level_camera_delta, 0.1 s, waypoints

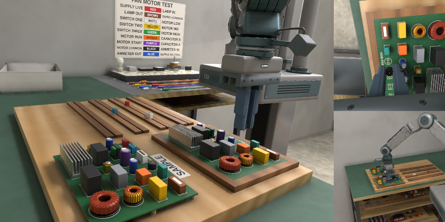R 152 139 459, 0 100 1, -82 0 -57, 12. Camera 216, 2 26 96, 100 -6 0

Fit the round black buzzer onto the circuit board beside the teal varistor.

R500504500500500501489
